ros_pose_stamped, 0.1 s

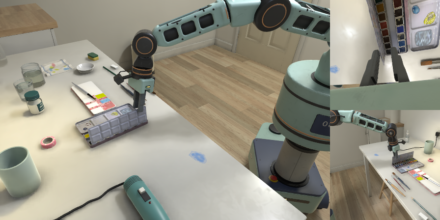R 349 -728 62, 20 -11 -97, -70 -71 -7, 22. Camera 1000 -515 554, -80 -14 -58, -18 98 0
pose: {position: {x: 0.3493, y: -0.7277, z: 0.0622}, orientation: {x: 0.918, y: -0.380, z: 0.115, w: 0.011}}
gripper: {position: 0.0220}

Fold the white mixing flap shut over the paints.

pose: {position: {x: 0.3395, y: -0.7320, z: 0.0570}, orientation: {x: 0.899, y: -0.389, z: 0.191, w: -0.063}}
